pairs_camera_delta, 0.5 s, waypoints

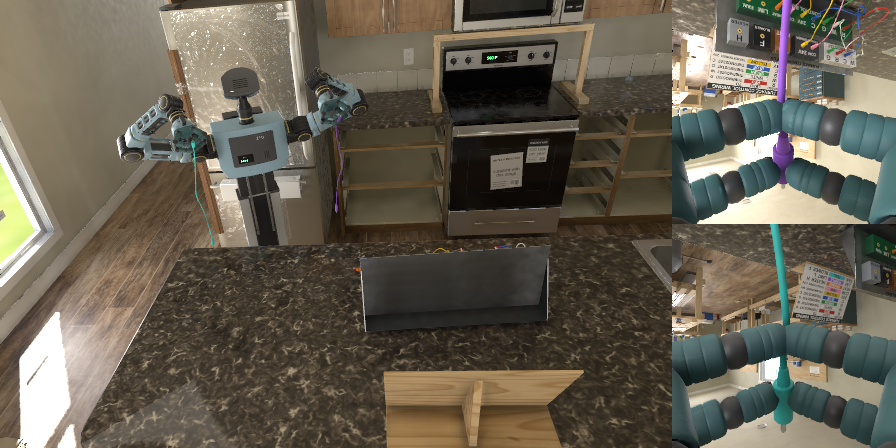R -498 -257 1702, 49 82 -29, 84 -35 41, 0, tips 19 -4 108, 19 6 108, -19 9 107, -19 -10 107. L 14 -379 1816, 42 85 -32, 89 -31 35, 0, tips 19 4 107, 19 -6 107, -19 -9 108, -19 9 107. Base. Camera 1146, -8 -84 -54

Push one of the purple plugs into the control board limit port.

R: position x=+0 y=+0 z=+0 rotation rx=+0.3 ry=-0.4 rz=-0.5 grip=+1 thumb thumb_x=+0 thumb_y=+12 thumb_z=-11 index index_x=+0 index_y=-19 index_z=-19 middle middle_x=+0 middle_y=-18 middle_z=-16 ring ring_x=+0 ring_y=+17 ring_z=-15 | L: position x=+0 y=+0 z=+0 rotation rx=+0.3 ry=-0.2 rz=-0.1 thumb thumb_x=+0 thumb_y=-13 thumb_z=-11 index index_x=+0 index_y=+18 index_z=-18 middle middle_x=+0 middle_y=+18 middle_z=-17 ring ring_x=+0 ring_y=-17 ring_z=-16 | base forward=+5 left=+21 turn_left=-1.6
